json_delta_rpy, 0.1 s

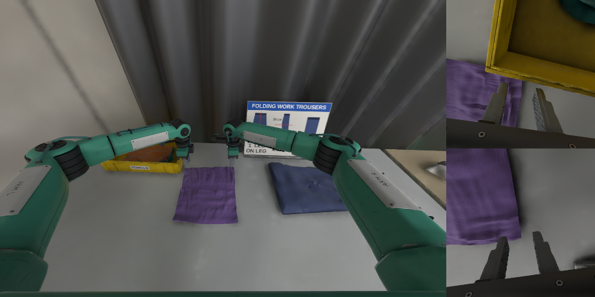R 675 -46 47, -5 0 -100, 100 1 -5, 33. L 669 186 49, -5 0 -100, 100 0 -5, 35. Base. Head 0 42. Camera 141 1 628, 74 0 -67, 0 -100 0

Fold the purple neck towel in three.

{"right": {"position": {"x": -0.1, "y": -0.2, "z": -7.6}}, "left": {"position": {"x": -0.3, "y": 0.3, "z": -7.5}}}
